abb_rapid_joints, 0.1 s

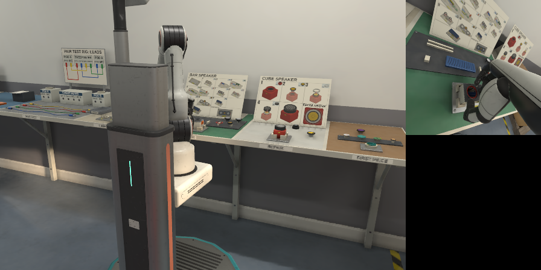R joints -43 0 121 -63 61 78, 499 243 56, 2 -2 -100, 91 -41 3, 30, tips 23 30 155, 23 102 156, 9 62 101, -14 56 88, -31 57 78. Torso joints 350. Base. Camera -1022 -699 493, 85 45 -29, 47 -88 0
MoveAbsJ [-43.0,0.5,120.9,-63.3,61.3,78.4], vmax, fine, tool0;
g_MoveTo 30.5;
Set_thumb [23.2,30.3,155.1];
Set_index [23.2,101.9,156.2];
Set_middle [9.1,62.2,101.4];
Set_ring [-14.2,56.0,88.3];
Set_little [-31.0,56.9,77.7];
Set_torso [350.3];
Set_base [0.0,0.0,0.0];

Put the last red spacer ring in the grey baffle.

MoveAbsJ [-42.6,0.1,120.8,-63.1,61.4,77.6], vmax, fine, tool0;
g_MoveTo 28.4;
Set_thumb [23.5,32.2,154.7];
Set_index [23.0,101.4,155.9];
Set_middle [9.1,61.9,104.2];
Set_ring [-14.2,56.1,91.3];
Set_little [-31.0,56.9,79.8];
Set_base [0.0,0.1,0.0];
